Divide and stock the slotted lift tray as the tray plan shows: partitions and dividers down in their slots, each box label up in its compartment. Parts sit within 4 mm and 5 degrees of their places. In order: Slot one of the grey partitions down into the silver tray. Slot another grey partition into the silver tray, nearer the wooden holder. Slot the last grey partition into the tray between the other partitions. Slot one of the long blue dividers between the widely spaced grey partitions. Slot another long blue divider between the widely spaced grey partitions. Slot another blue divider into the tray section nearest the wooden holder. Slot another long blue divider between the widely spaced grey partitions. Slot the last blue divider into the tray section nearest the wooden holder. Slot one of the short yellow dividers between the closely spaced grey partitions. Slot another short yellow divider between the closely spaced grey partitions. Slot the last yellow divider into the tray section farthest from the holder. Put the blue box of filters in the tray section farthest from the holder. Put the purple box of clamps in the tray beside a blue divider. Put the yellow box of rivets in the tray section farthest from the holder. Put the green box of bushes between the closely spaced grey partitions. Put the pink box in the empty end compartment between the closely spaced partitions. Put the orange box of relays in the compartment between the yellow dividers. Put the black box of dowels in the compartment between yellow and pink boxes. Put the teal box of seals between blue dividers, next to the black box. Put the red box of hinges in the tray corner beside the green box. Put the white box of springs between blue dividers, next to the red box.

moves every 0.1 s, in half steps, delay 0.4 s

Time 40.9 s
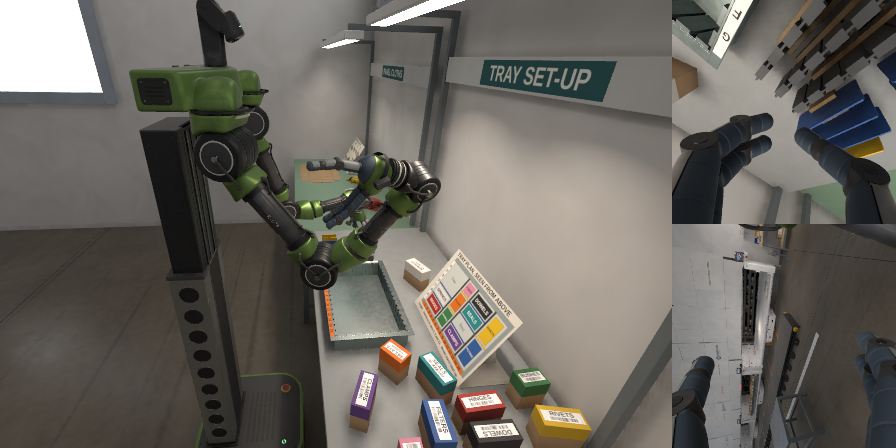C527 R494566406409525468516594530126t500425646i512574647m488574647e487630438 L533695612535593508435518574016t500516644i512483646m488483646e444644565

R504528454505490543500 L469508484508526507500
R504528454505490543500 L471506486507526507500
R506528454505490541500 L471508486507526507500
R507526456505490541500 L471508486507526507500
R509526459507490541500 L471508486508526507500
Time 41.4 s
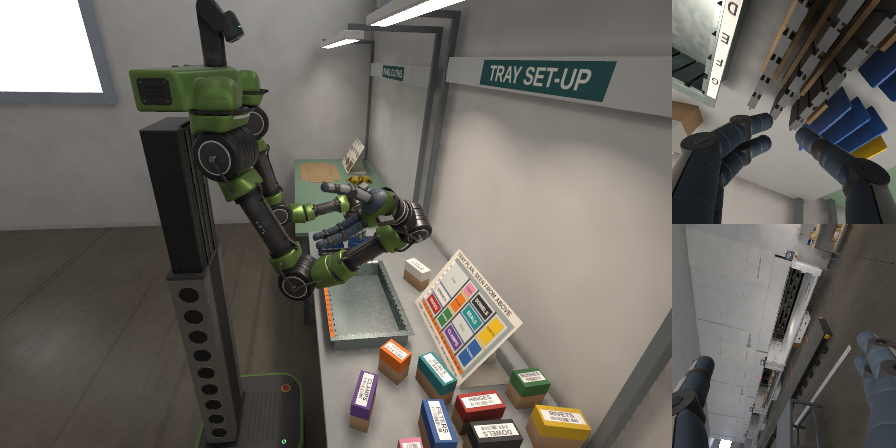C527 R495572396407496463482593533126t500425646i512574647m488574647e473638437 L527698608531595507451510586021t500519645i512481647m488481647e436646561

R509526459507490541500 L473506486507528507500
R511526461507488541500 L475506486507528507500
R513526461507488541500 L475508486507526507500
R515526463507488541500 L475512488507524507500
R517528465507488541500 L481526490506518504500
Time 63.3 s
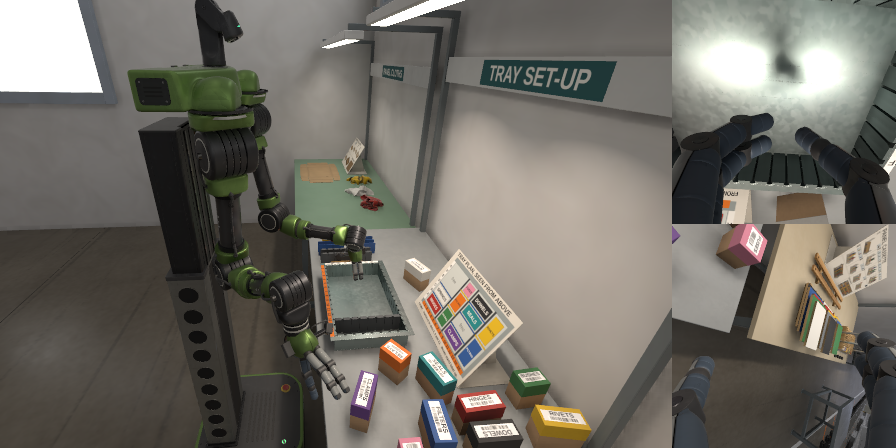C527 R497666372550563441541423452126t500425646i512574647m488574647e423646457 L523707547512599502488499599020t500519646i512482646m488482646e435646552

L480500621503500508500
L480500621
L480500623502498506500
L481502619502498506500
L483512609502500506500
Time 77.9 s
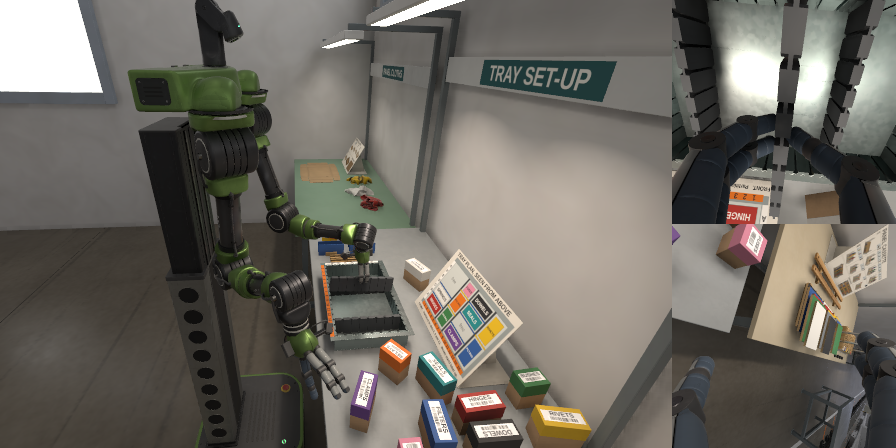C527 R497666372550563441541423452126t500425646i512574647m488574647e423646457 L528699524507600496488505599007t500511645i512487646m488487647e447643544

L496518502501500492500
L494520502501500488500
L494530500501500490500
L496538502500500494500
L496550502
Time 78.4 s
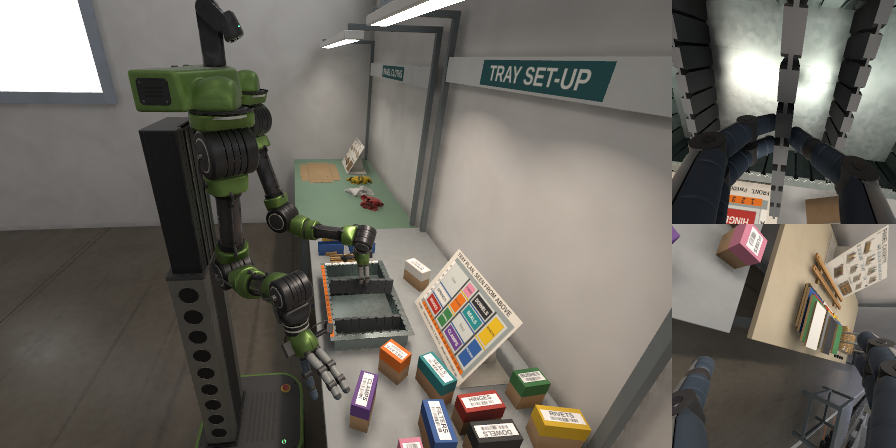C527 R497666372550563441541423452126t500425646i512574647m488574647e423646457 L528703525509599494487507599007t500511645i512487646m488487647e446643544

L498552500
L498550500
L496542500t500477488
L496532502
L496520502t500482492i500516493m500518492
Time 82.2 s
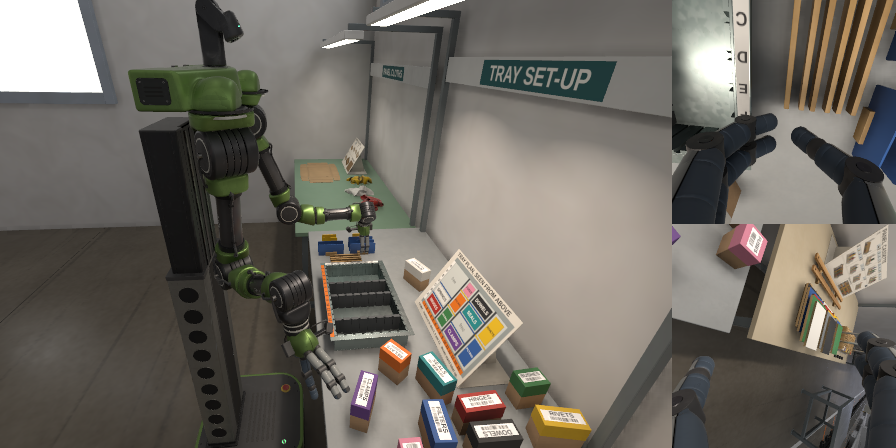C527 R497666372550563441541423452126t500425646i512574647m488574647e423646457 L534708602503600498487503599013t500515646i512485646m488486647e451642564

L505520591
L502516556
hold
hold
hold
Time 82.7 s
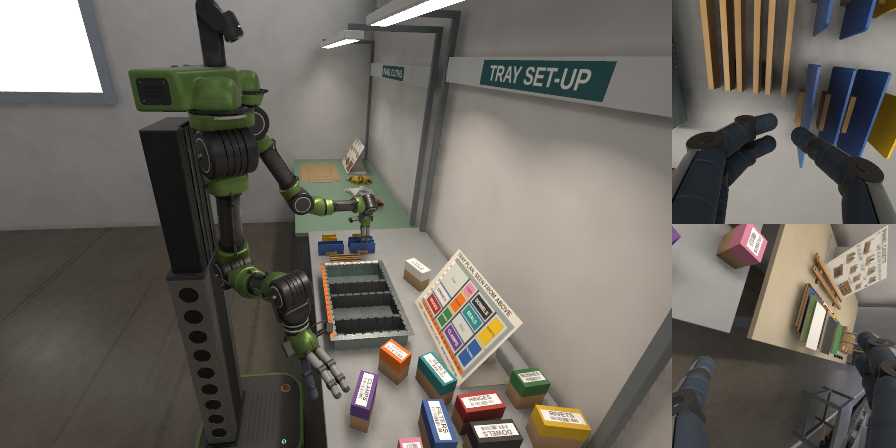C527 R497666372550563441541423452126t500425646i512574647m488574647e423646457 L536710628500600499487501599013t500515646i512485646m488486647e462635575

hold
hold
L500514500
L500530500502502500500
L498542500
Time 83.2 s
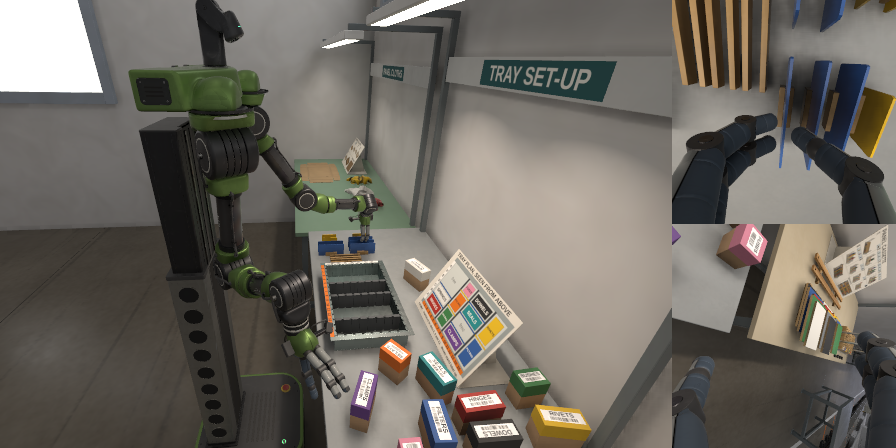C527 R497666372550563441541423452126t500425646i512574647m488574647e423646457 L536711631500600500487500599013t500515646i512485646m488486647e463634577

L498544500t500496500i500504500m500504500
L498534500500500500500t500495500m500505500
L498520498t500495500i500505500m500505500
L498508498t500495500i500505500m500505500
L498502500t500495500i500505500m500505500
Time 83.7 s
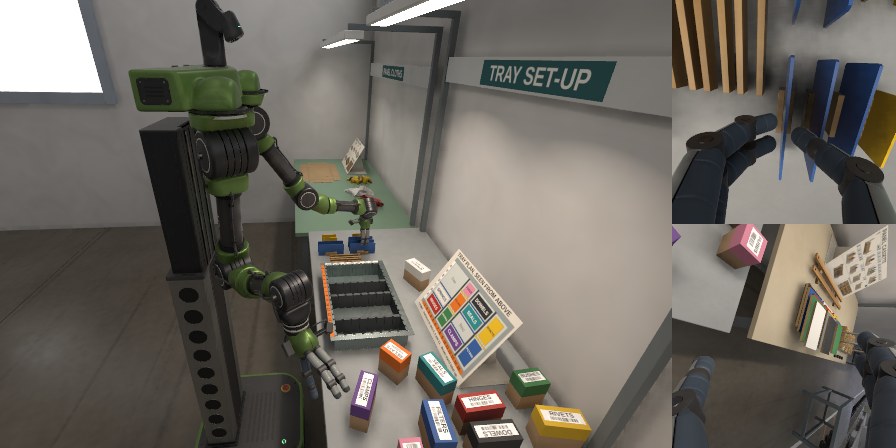C527 R497666372550563441541423452126t500425646i512574647m488574647e423646457 L536718631500600500487500599011t500515646i512486646m488487647e465633578

Lt500499500i500505500m500505500
Lt500495498i500503499m500504498
Lt500484492i500510495m500511494
Lt500475485i500517491m500518490
Lt500474483i500519489m500520489
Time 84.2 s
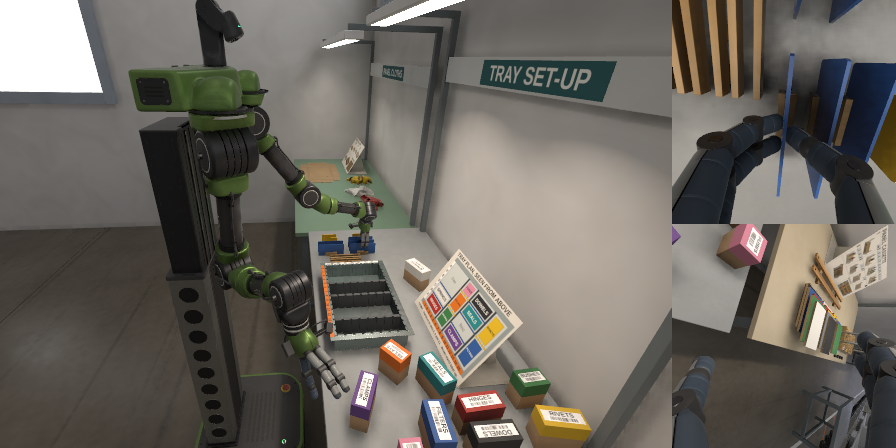C527 R497666372550563441541423452126t500425646i512574647m488574647e423646457 L536721631500600500487500599000t500509646i512492647m488492648e467631579

L498490500t500475484i500520489m500521489
L498458500t500476485
L498420498
L497396492
L495394482500502500500
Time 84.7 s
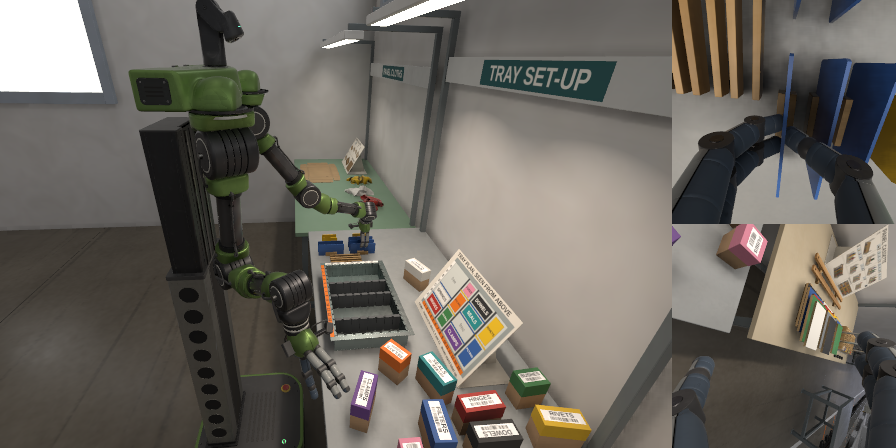C527 R497666372550563441541423452126t500425646i512574647m488574647e423646457 L536721631500600500487500599000t500507644i512493646m488493646e467631579

L495416457500514502500
L496442429498526504500
L496470403498536504500
L493486389500540504500
L491496383500542504500
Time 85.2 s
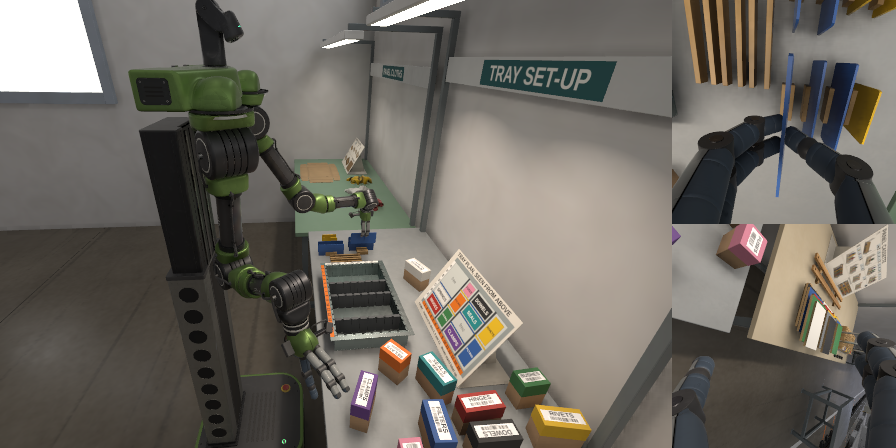C527 R497665372550563441541423452126t500425646i512574647m488574647e423646457 L536701628500600501490499599000t500507644i512493646m488493646e460637574

L491498381500544504500
L491498381498544506500
L493498381498542506500
L493500381498542504500
L493500381498542504500
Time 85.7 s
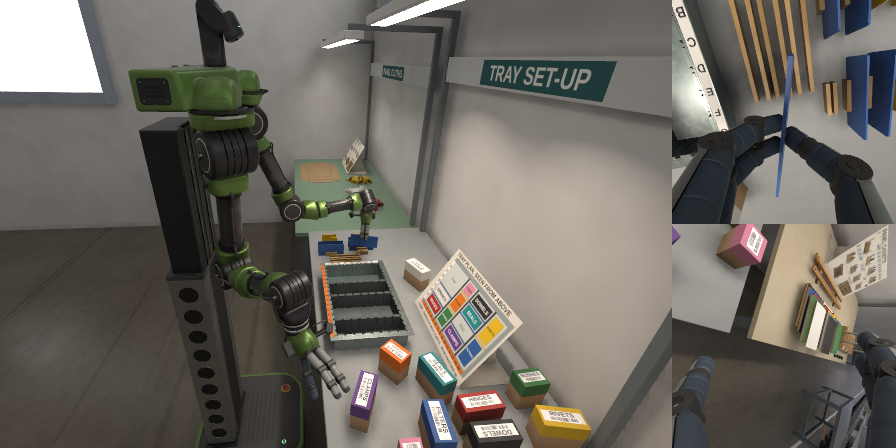C527 R497666372550563441541423452126t500425646i512574647m488574647e423646457 L535697604497600501521500598000t500507644i512493646m488493646e449642563

L491498381498544504500
L491498381498542504500
L491498381498542504500
L491500381498542504500
L493498381498544504500
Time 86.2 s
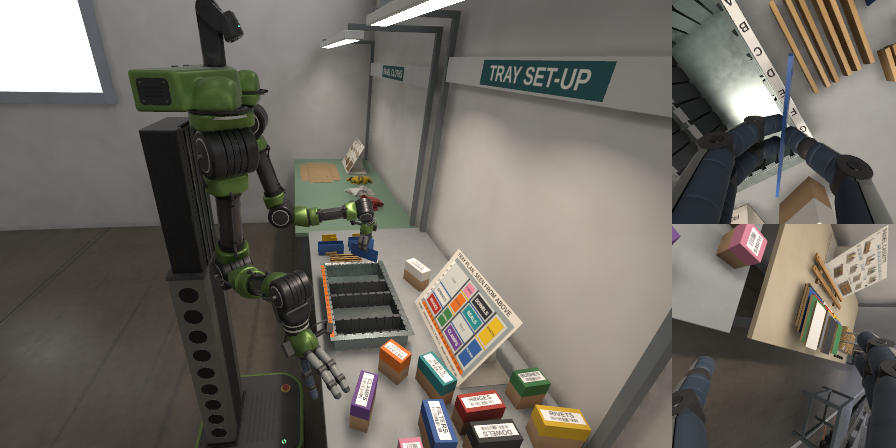C527 R497666372550563441541423452126t500425646i512574647m488574647e423646457 L534697576493600502553502585000t500507644i512493646m488493646e442645556

L493500381498542504500
L493498381498542504500
L491498381498542504500
L491498381498542504500
L491498381498542504500
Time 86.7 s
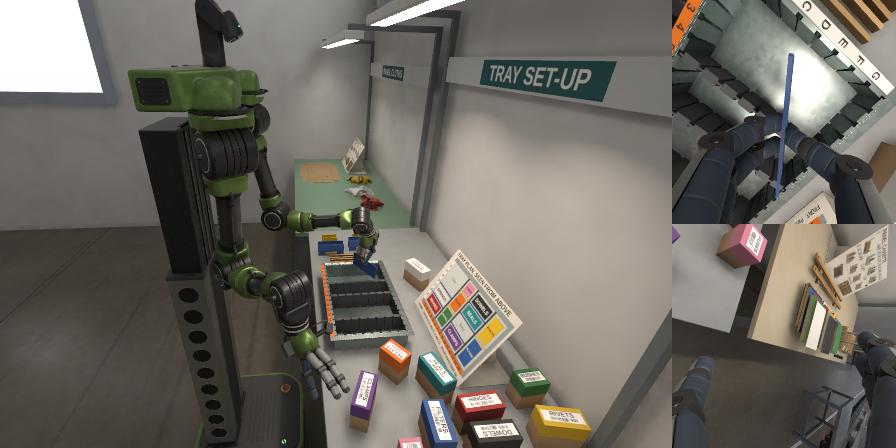C527 R497666372550563441541423452126t500425646i512574647m488574647e423646457 L532697548491600504578504562000t500507644i512493646m488493646e439645552

L493498383498542504500
L493500387498542504500
L494508403498536504500t500477486m500522488
L494516427498526502500
L495514459498514502500
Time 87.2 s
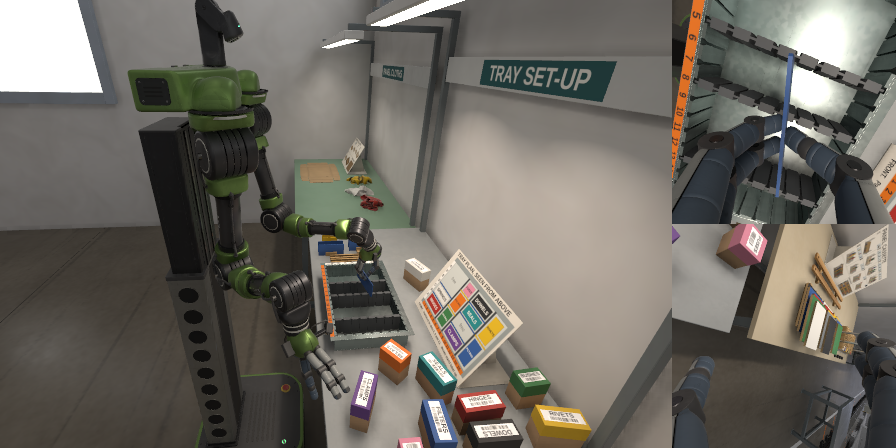C527 R497666372550563441541423452126t500425646i512574647m488574647e423646457 L531697521490599507594507533000t500507644i512493646m488493646e441645546

hold
L498500500500502500500
L498498502
hold
hold
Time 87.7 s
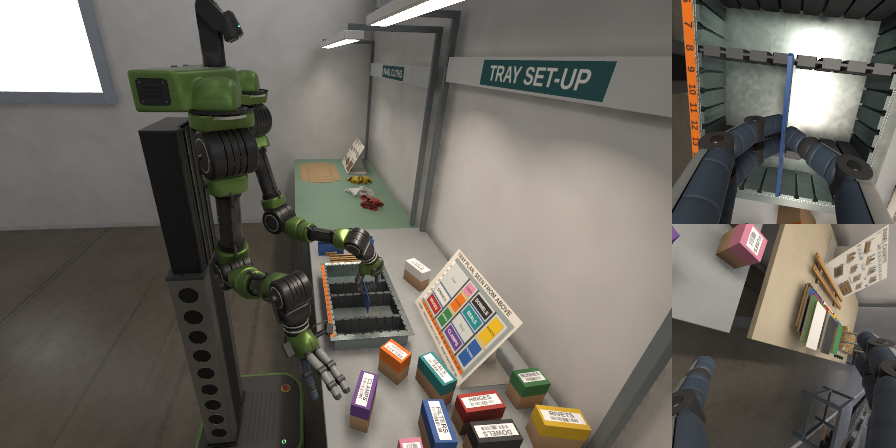C527 R497666371550563441541423452126t500425646i512574647m488574647e423646457 L530700505489599509598510514000t500507644i512493646m488493646e444643542

hold
hold
L498498504
hold
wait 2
L498508502498500500500
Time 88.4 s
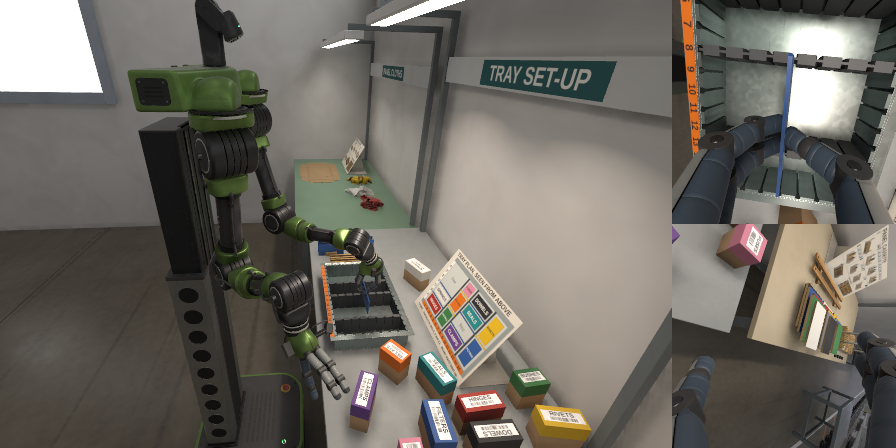C527 R497666371550563441541423452126t500425646i512574647m488574647e423646457 L530700506489599509599509514000t500507644i512493646m488493646e444643542

L498516500498502498500
L498520500
L498520502498500498500
L496518506488500497500
L495520512480500496500
L495528512482500499500
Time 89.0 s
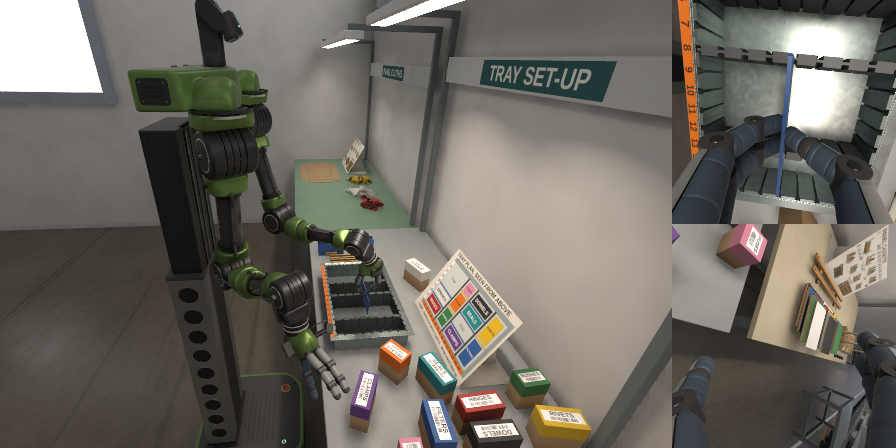C527 R497666371550563441541423452126t500425646i512574647m488574647e423646457 L530702506490599508599509513000t500507644i512493646m488493646e443643542

L497538508490500499500
L498550504
L498554502
L498552502
L498544502t500477487i500521489
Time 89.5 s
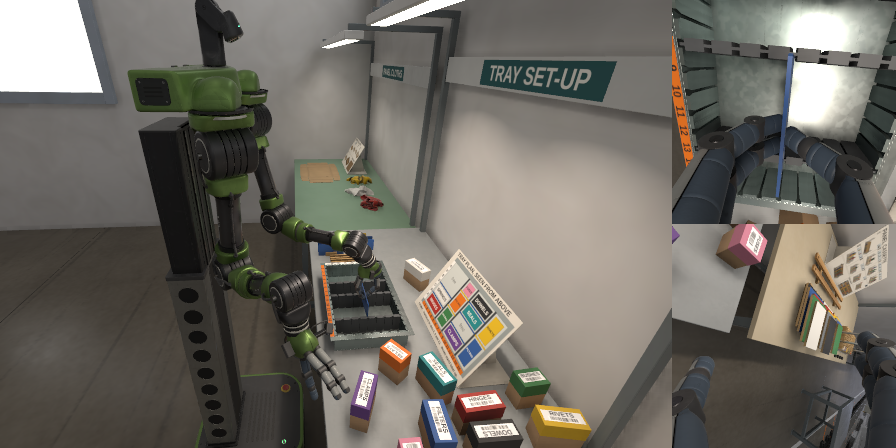C527 R497666372550563441541423452126t500425646i512574647m488574647e423646457 L530707507491600499599509512000t500507644i512493646m488493646e441644545

L498532502
L498520502t500483491i500516492m500517492
L498510502t500494498i500506498m500506498
Lt500501500i500499500m500499500
Lt500502500i500498500m500498500
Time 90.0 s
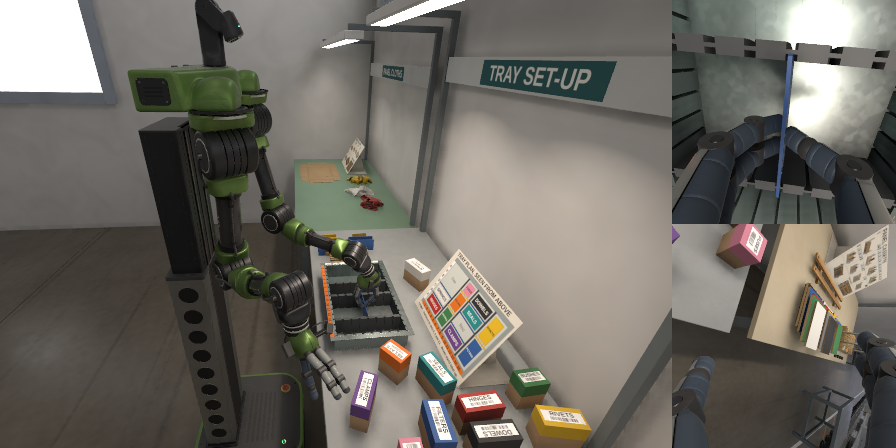C527 R497666371550563441541423452126t500425646i512574647m488574647e423646457 L530719507491600498599509512000t500507645i512493646m488493646e442644544

Lt500503500i500497500m500497500
Li500497500m500497500
hold
Lt500502500m500498500
hold
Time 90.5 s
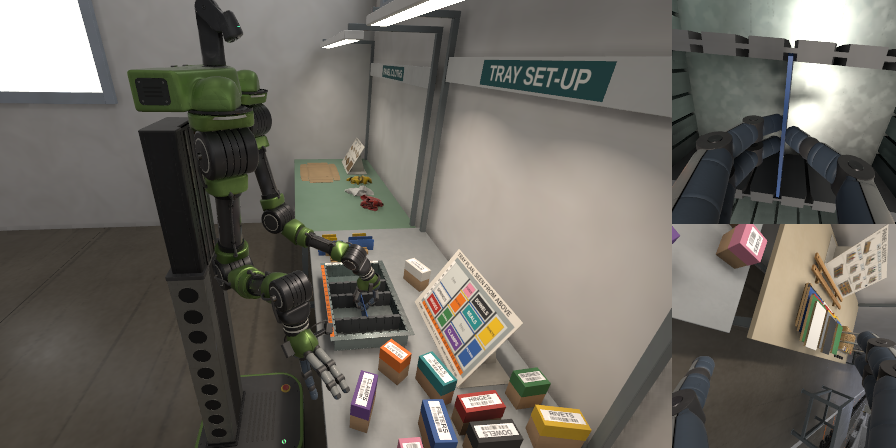C527 R497666372550563441541423452126t500425646i512574647m488574647e423646457 L530721507491600498599509512002t500509645i512491646m488491647e442644544

Lt500502500
Li500499500
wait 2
L498462502
L497428508500498500500t500502500i500498500m500498500
L499418532500490498500
L499438564500478500500m500498500
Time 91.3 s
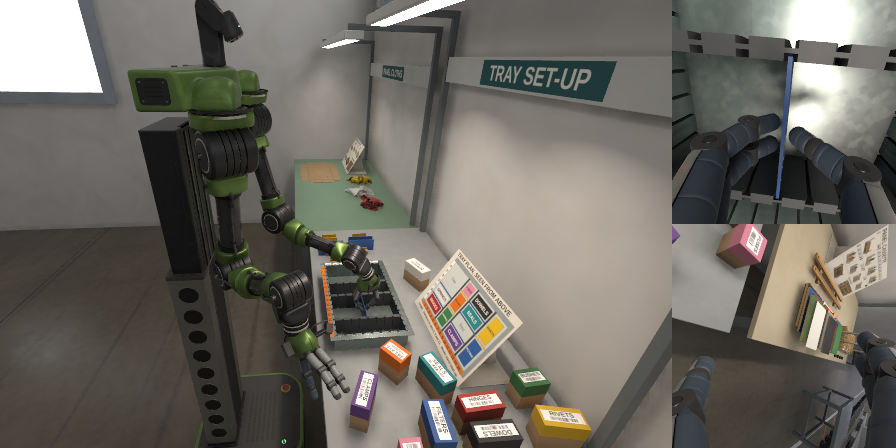C527 R497666372550563441541423452126t500425646i512574647m488574647e423646457 L530721507491600498599509512009t500513645i512488647m488488647e442644544

L500464596502468500500
L501486616502462500500
L502498625502458498500
L502502629504456498500
L502500629504456498500
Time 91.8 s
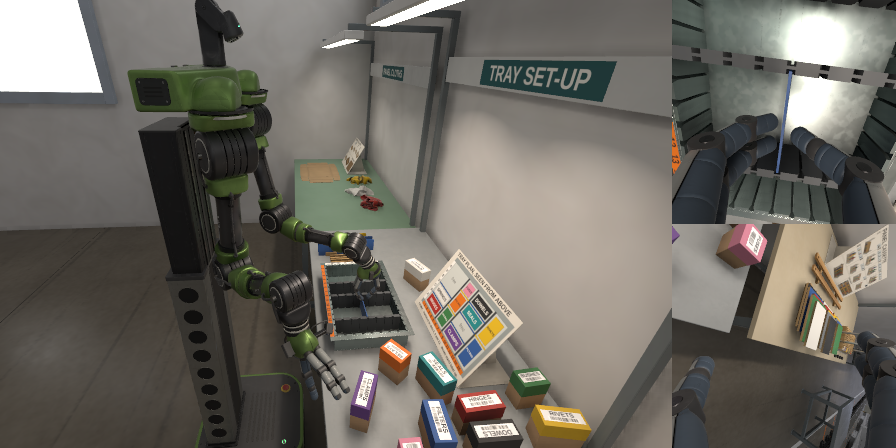C527 R497666371550563441541423452126t500425646i512574647m488574647e423646457 L530708514492600497597508521012t500515645i512486647m488486647e438645548

L502500629504456498500
L502500627504456498500
L502500627504456498500
L502500629504458498500
L502502629504458498500
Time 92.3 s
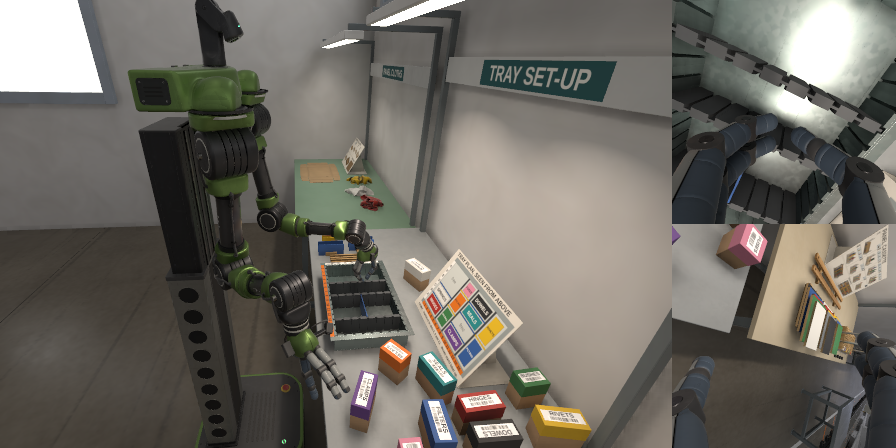C527 R497666372550563441541423452126t500425646i512574647m488574647e423646457 L531707543494600496585507552013t500515645i512486647m488486647e435646553

L502502629504456498500
L502500627504456498500
L502500627504456498500
L502500627504458498500
L504500629504458498500
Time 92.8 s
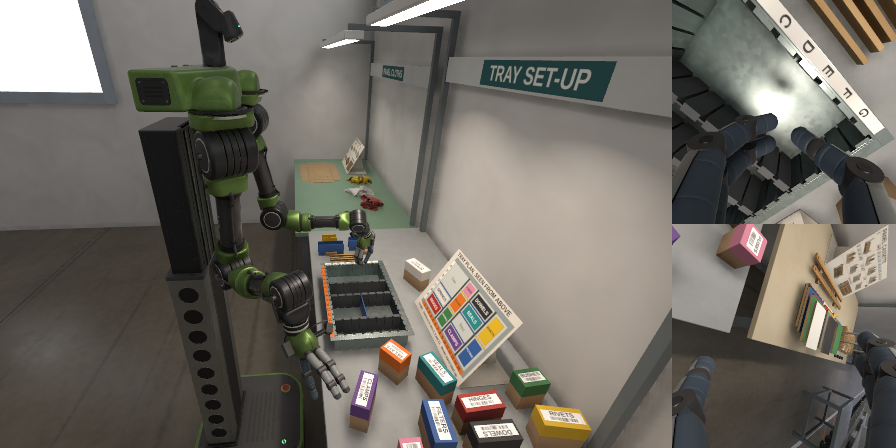C527 R497666372550563441541423452126t500425646i512574647m488574647e423646457 L532708572496600497562505578013t500515645i512486647m488486647e438646557

L504500629504456498500
L502500627504456498500
L502498627504456498500
L502498627502458500500
L502500625502458500500
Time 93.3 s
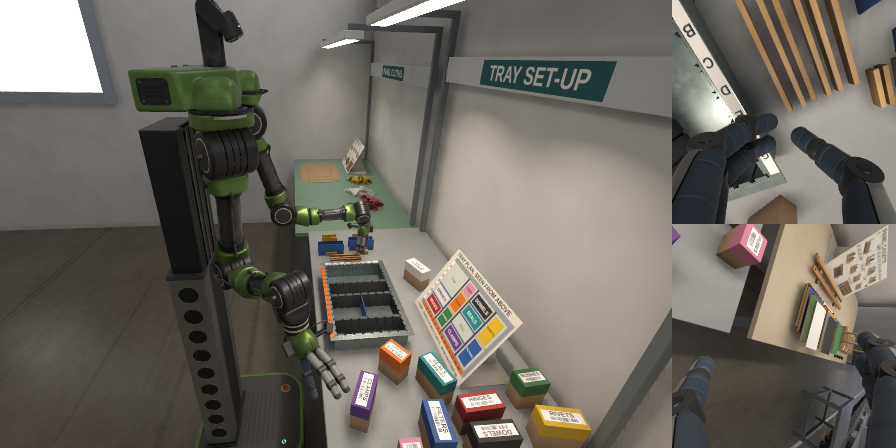C527 R497666372550563441541423452126t500425646i512574647m488574647e423646457 L533708602498600497532503595013t500515645i512486647m488486647e447643564

L501510608504462498500
L499520588504470498500
L498516552502482498500
L498506522
L498500504502498500500
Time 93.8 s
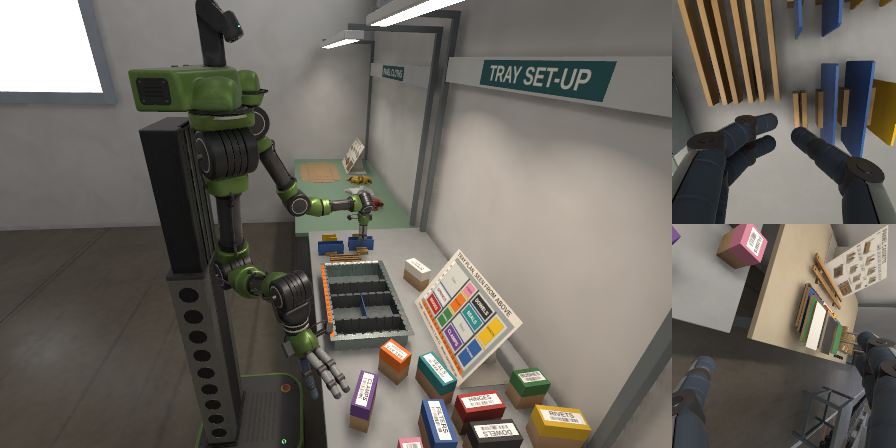C527 R497666372550563441541423452126t500425646i512574647m488574647e423646457 L534709631500600498498502600013t500515645i512486647m488486647e460636577

hold
hold
L502512498
L504528498
L502542500
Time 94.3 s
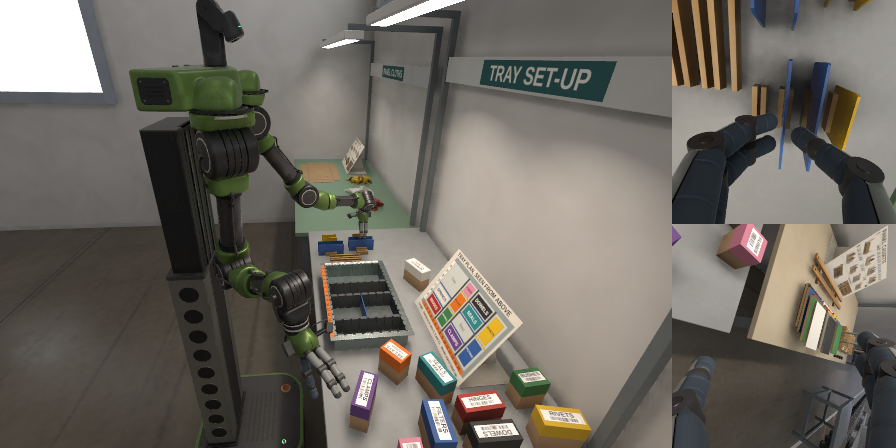C527 R497665372550563441541423452126t500425646i512574647m488574647e423646457 L534712640500600500487500599013t500515645i512486647m488486647e464632581

L500544500t500496500i500504500m500505500
L498534500i500505500m500506500
L498520498t500496500i500505500m500506500
Lt500495500i500505500m500506500
L498502498i500505500m500505500
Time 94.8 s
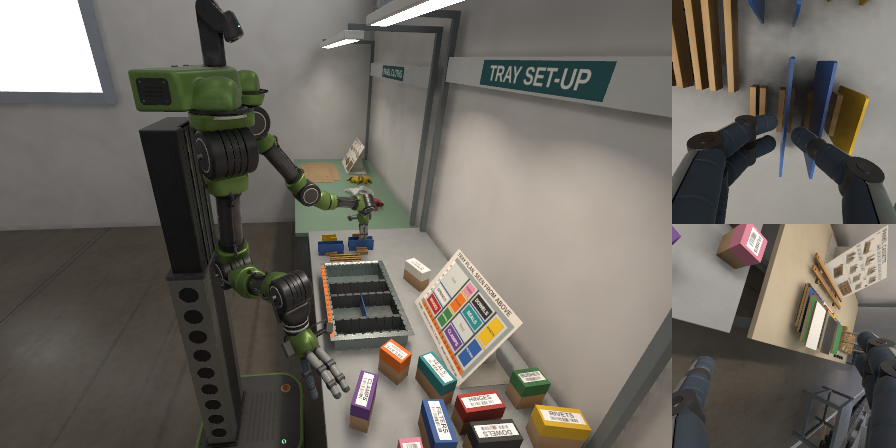C527 R497666372550563441541423452126t500425646i512574647m488574647e423646457 L535717640500600500487500599013t500515645i512486647m488486647e468629583

Lt500499500i500503500m500502499
Lt500491496i500507497m500509496
Lt500481489i500514492m500516491
L498498500t500475484i500519489m500521488
Lt500476485m500520489
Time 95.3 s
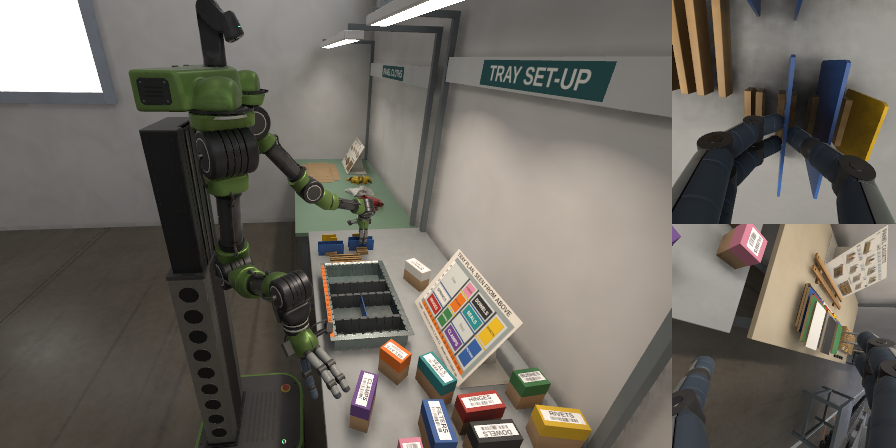C527 R497665372550563441541423452126t500425646i512574647m488574647e423646457 L535721640500600500487500599000t500510646i512492647m488493648e470628584

L498490500m500521489
L498458500
L496420500
L497394492
L498392480500502500500
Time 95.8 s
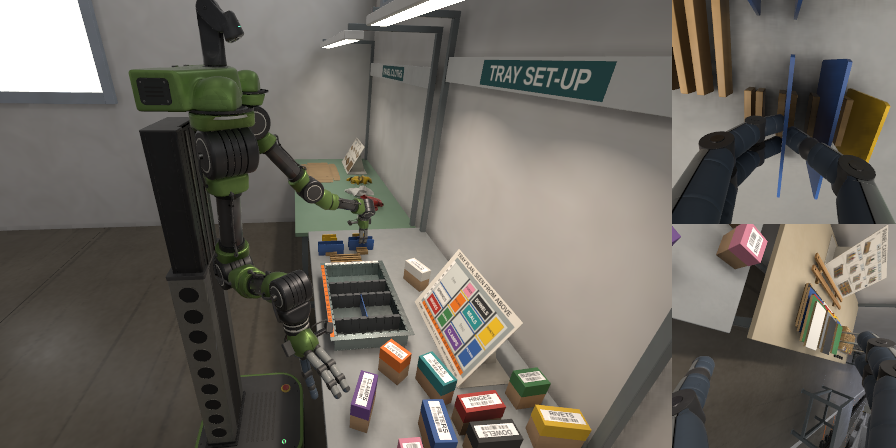C527 R497666372550563441541423452126t500425646i512574647m488574647e423646457 L535721640500600500487500599000t500508644i512494646m488494646e469628584

L502414452500514502500
L504442424500528504500
L506472396500538504500
L509488380500542504500
L508496374500542504500
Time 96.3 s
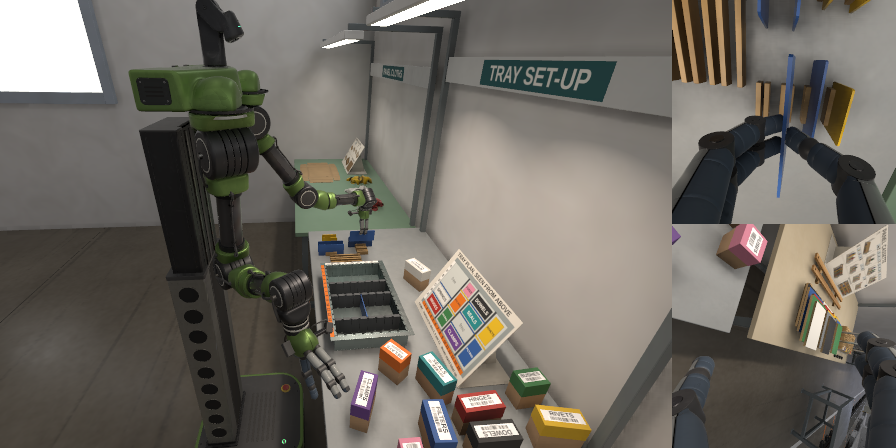C527 R497665372550563441541423452126t500425646i512574647m488574647e423646457 L535703638500600500488500599000t500507644i512494646m488494646e461635578

L508498372498542504500
L508500374498542506500
L510500374498542504500
L510498374500542504500
L508500374498542504500
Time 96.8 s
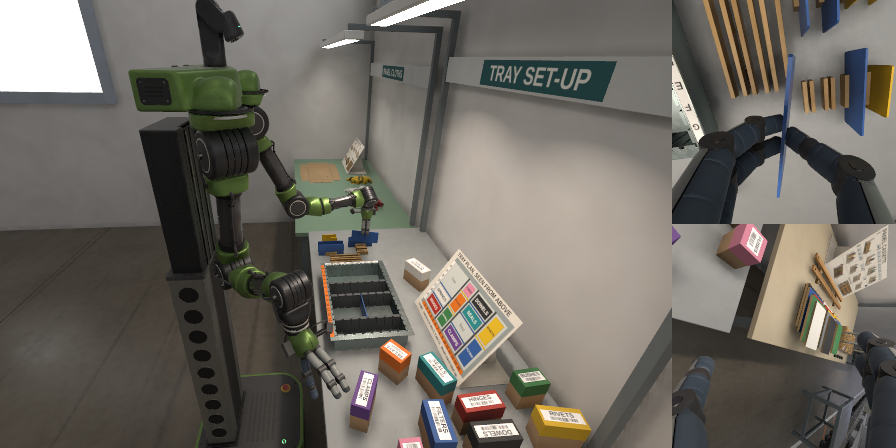C527 R497666372550563441541423452126t500425646i512574647m488574647e423646457 L537697614497600501518499598000t500507644i512494646m488494646e453641566

L508498374498542504500
L508498374498542504500
L508498374498544504500
L508500376498544504500
L510500376498542504500
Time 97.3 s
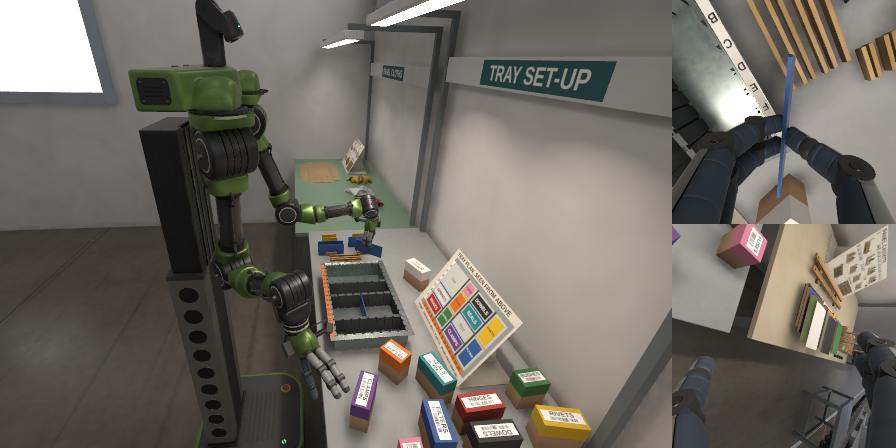C527 R497666372550563441541423452126t500425646i512574647m488574647e423646457 L540697585494600502550501587000t500507644i512494646m488494646e448643558

L510498374498542504500
L510498374498542504500
L508498374498542504500t500478487i500519490
L508498376500542504500
L508498376498542504500
